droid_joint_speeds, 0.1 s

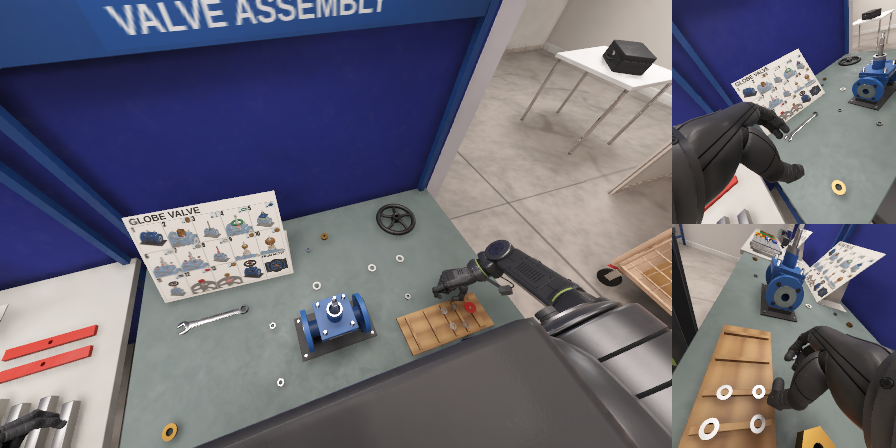R joints -8 52 -12 63 105 -75 -92, 272 -419 75, -29 18 -94, 45 89 3, 16, tips 14 19 91, 14 60 92, 5 37 62, -8 34 55, -18 33 50. L joints -54 36 51 106 107 -71 -51, 224 443 260, 0 -40 -92, -93 34 -14, 47, tips 13 -10 104, 20 -69 105, 5 -69 105, -8 -34 55, -18 -33 50. Torso joints 941. Base. Head -18 53. Camera 121 -24 803, 57 -19 -80, -31 -95 0

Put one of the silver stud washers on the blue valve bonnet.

[0.45, -0.08, -0.61, -0.60, 0.19, 0.00, -0.53, 0.80, 0.000, 0.000, 0.000, 0.000, 0.000, 0.000, 0.000, 0.000, 0.000, 0.000, 0.000, 0.000, 0.000, 0.000, 0.000, -0.02, 0.00, 0.03, 0.02, 0.01, -0.01, 0.02, 0.43, 0.000, 0.000, 0.000, 0.000, 0.000, 0.000, 0.000, 0.000, 0.000, 0.000, 0.000, 0.000, 0.000, 0.000, 0.000, -0.009, 0.000, 0.000, 0.00, 0.00, 0.00]
